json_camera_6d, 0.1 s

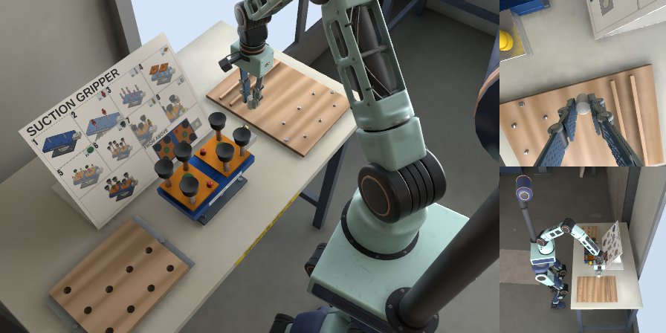R 4 -190 1249, -1 57 82, -78 -52 35, 22. Base. Camera 1794, 0 -57 -82
{"arm": {"position": [0.004, -0.190, 1.249], "rotation": [-0.627, 0.638, -0.447, -0.779, -0.521, 0.350], "gripper": 0.022}, "base": [0.000, 0.000, 0.000]}

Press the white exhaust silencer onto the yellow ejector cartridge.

{"arm": {"position": [0.001, -0.194, 1.203], "rotation": [-0.628, 0.636, -0.449, -0.779, -0.519, 0.353], "gripper": 0.000}, "base": [0.000, 0.000, 0.000]}
